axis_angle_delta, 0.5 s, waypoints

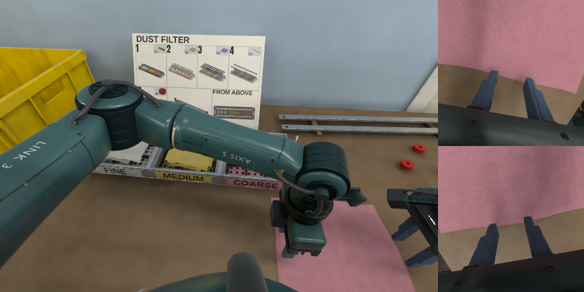R 311 -334 44, 0 0 -100, 100 3 0, 38. L 305 -107 43, 0 0 -100, -100 -1 0, 38. Base. Head 6 43. Camera 112 8 466, 73 7 -68, 10 -100 0

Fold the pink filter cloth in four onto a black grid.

right position: -0.1 0.0 -1.3; rotation: -0.44 -0.27 -0.86 0.3
left position: -0.2 -0.1 -1.1; rotation: 0.02 0.95 -0.30 0.1
base: 0.0 0.0 0.0
